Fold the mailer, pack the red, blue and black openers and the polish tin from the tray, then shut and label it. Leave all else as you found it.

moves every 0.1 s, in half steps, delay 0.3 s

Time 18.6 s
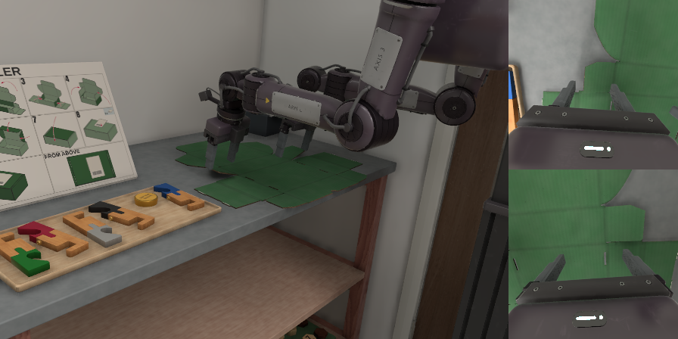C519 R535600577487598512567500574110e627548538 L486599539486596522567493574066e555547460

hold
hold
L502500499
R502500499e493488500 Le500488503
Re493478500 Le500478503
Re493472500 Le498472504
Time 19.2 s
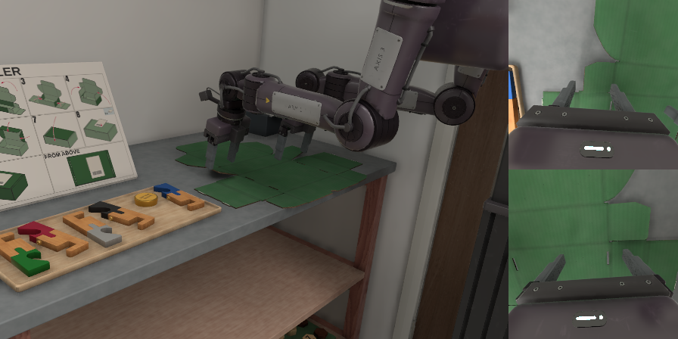C519 R535600577487598512567500574110e627548538 L486598539486596522567493574066e555547460

Re493470500 Le498470504
R502500499500500500500e492464499 Le496464505
Re490460500 L502500499e496460505
Re490458500 Le495458506
Re490458500 Le495458506
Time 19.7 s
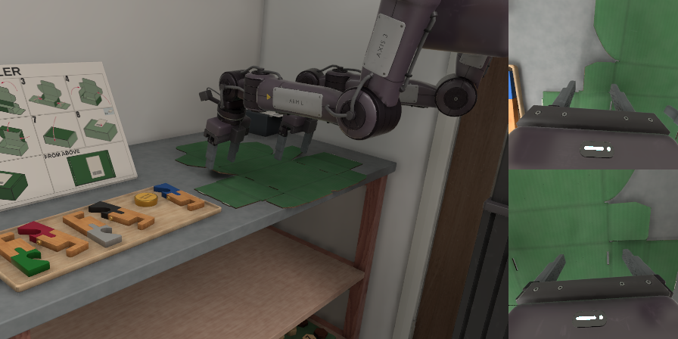C519 R535600577487598512567500574110e627543538 L486598539486596522567493574066e556542460

R502498499500500500500e488460501 Le493458507
Re490462503 L502498499e493462507
Re490466503 Le493466507
R502498499e490470503 Le493470507
Re491478501 L502496499e493476505
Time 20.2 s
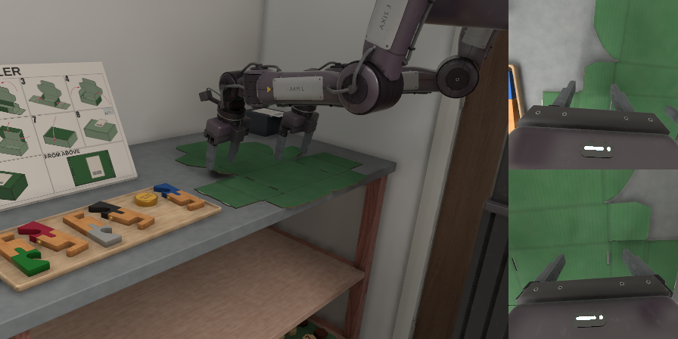C519 R535600577487599512567500574110e625532537 L486599539486596522567493574066e555531461

Le493486505
hold
hold
hold
hold
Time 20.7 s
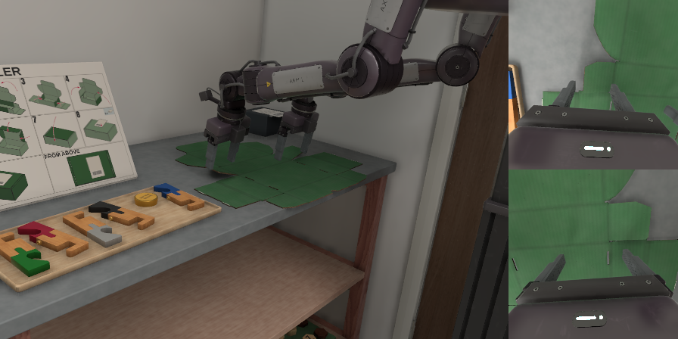C519 R535600576487598512567500574110e624525538 L486598539486596522567493574066e554524462

Le484498492
Le474498484
Le471498484
R502504499 L503504500
R506518501 L505518504502502499500e485496503
R508530501 L509528509503502498500e487494509
